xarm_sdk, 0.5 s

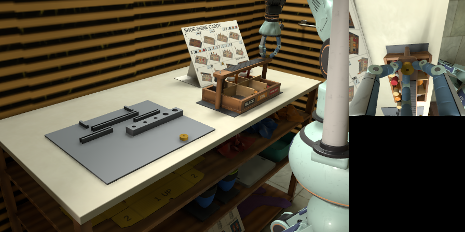R 442 -411 169, 0 0 -100, -84 54 0, 24, tips 0 -20 146, 17 12 146, -17 8 146. Base. Camera -284 920 527, 64 -64 -43, -70 -71 2
arm.set_servo_cartesian([442.0, -411.2, 169.5, -179.9, 0.2, -122.7])
arm.set_gripper_position(141)
arm.move_thumb(0.0, -19.6, 146.4)
arm.move_index(17.3, 11.6, 146.0)
arm.move_middle(-17.2, 7.9, 146.3)
base.move(0.0, 0.0, 0.0)

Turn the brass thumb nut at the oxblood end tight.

arm.set_servo_cartesian([440.7, -411.4, 170.2, -179.9, 0.2, -122.6])
arm.set_gripper_position(191)
arm.move_thumb(0.0, -23.6, 146.4)
arm.move_index(20.2, 13.5, 146.0)
arm.move_middle(-22.1, 10.1, 146.3)
base.move(0.0, 0.2, 0.0)
